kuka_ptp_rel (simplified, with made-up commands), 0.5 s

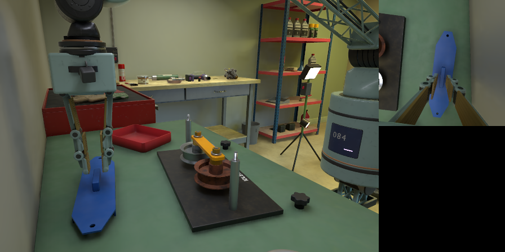R joints 0 63 54 0 63 101, 1071 -4 76, 0 0 -100, 98 -19 0, 28. Torso joints 160. Camera 1119 573 314, -43 -86 -28, -89 45 0

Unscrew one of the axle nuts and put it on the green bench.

PTP_REL {A1 -2.25, A2 -10.00, A3 15.52, A4 0.16, A5 -5.21, A6 12.06}
GRIP(28.2)
